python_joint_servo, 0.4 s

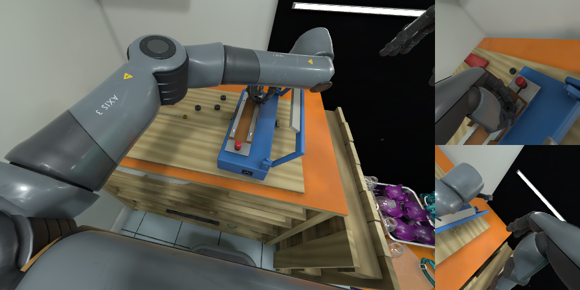R joints 46 92 -10 118 95 -84 28, 522 -304 319, 0 0 -100, 97 26 0, 96, tips 17 -13 122, 29 106 123, 6 107 125, -18 107 121. L joints 98 15 -86 67 76 -107 133, 632 -40 113, 0 0 -100, -42 -91 0, 16, tips 15 -31 124, 25 -63 125, 6 -63 124, -13 -42 56. Torso joints 595. Base. Camera 123 13 482, 59 12 -80, 19 -98 0
right.servo_j([0.810, 1.608, -0.169, 2.053, 1.666, -1.471, 0.485])
right.gripper.move(0.096)
right.move_thumb(0.017, -0.013, 0.122)
right.move_index(0.029, 0.106, 0.123)
right.move_middle(0.006, 0.107, 0.125)
right.move_ring(-0.018, 0.107, 0.121)
left.servo_j([1.713, 0.263, -1.498, 1.171, 1.319, -1.859, 2.322])
left.gripper.move(0.016)
left.move_thumb(0.015, -0.031, 0.124)
left.move_index(0.025, -0.063, 0.125)
left.move_middle(0.006, -0.063, 0.124)
left.move_ring(-0.013, -0.042, 0.056)
torso.move(0.595)
base.move(0.000, 0.000, 0.000)

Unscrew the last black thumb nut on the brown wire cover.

right.servo_j([0.810, 1.609, -0.167, 2.053, 1.667, -1.470, 0.485])
right.move_index(0.029, 0.106, 0.124)
left.servo_j([1.758, 0.206, -1.551, 1.064, 1.426, -1.874, 2.400])
left.gripper.move(0.001)
left.move_thumb(0.019, -0.052, 0.117)
left.move_index(0.024, -0.053, 0.122)
left.move_middle(0.006, -0.055, 0.121)
base.move(0.000, 0.000, 0.001)
